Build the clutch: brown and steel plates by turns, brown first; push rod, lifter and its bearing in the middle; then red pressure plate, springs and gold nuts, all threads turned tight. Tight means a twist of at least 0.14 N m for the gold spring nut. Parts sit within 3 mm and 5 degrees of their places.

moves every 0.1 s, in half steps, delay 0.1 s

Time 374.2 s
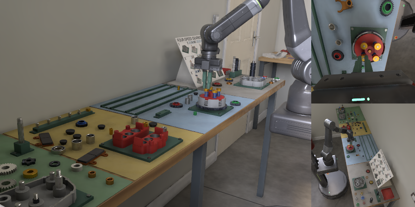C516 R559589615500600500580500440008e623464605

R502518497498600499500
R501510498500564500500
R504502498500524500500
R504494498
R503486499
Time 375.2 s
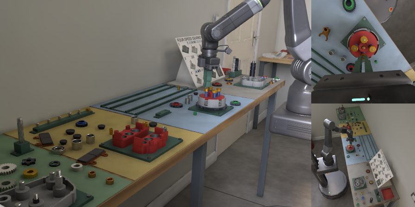C516 R559587614500600500533500406008e624463605

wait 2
R509500501500484500500
R515500503500464500500
R523498505500438500500
R529498507500418500500
R533500507500408500500
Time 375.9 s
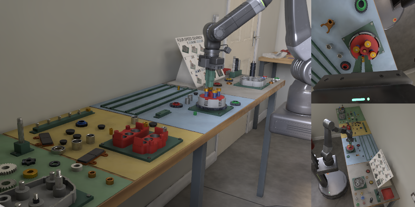C516 R563587615500600500570500429008e627462605

R536500507500402500500
R536500507500402500500
R532502506500410500500
R526502505498430499500
R517500504498454499500
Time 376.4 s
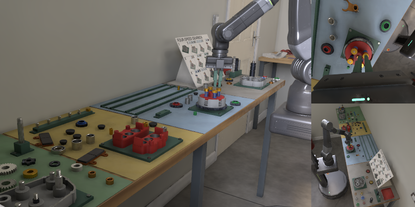C516 R572587617500600500600500504008e633460606

R509500504500476500500
hold
hold
hold
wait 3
R501506498
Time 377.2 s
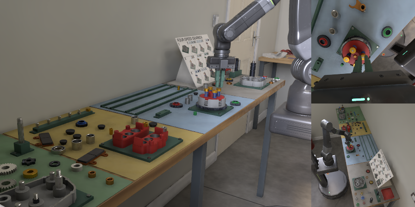C516 R572588617500600500599500514008e633460606

R501514498
R500518500
R502516501
R502518501
R502518501500502500500
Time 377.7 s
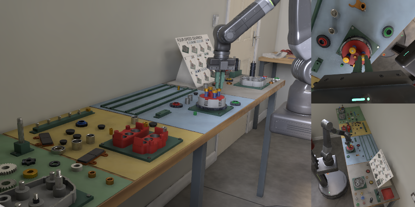C516 R572589617500600500599500514008e632460606

R502518501500510500500
R502518501500520500500
R502518501500526500500
R502518501500534500500
R501518498500562500500
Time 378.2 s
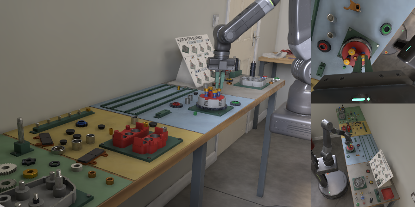C516 R573589617500600500599500490008e632461606

R501518498500592500500
R500518500500606500500
R500518500500608500500
R500518500500608500500
R498518499500600500500
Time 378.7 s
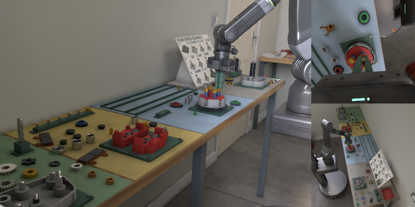C516 R573589617500600500557500418008e632461606

R499510497500564500500
R501502498
R500494500500506500500
R500486500
R502488501
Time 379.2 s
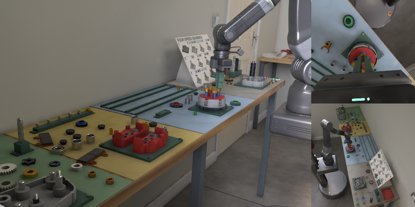C516 R572588617500600500531500405008e634460606

hold
hold
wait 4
R500482500
R500460500500500500540
R502436501500500500540
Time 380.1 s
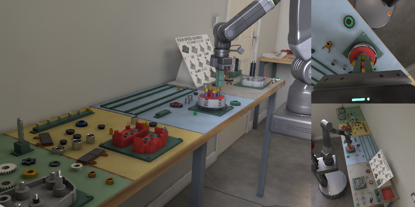C516 R572584617500600500531500405008e637459606

R502416501500500500540
R502406501500500500540
R503410499500500500540
R502430501500500500526
R502454501
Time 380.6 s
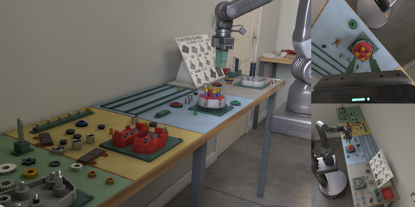C516 R572562617499600500531500405048e653456608

R500478500
hold
hold
hold
R502500501
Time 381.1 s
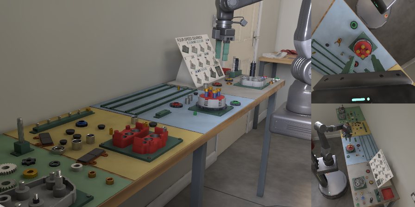C516 R572557617500600500531500405050e654456608

hold
hold
hold
hold
hold
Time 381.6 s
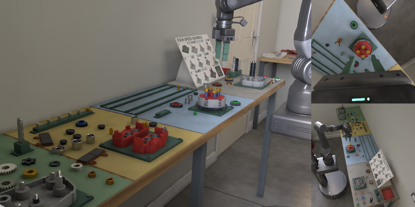C516 R572557617500600500531500405050e654456608

done
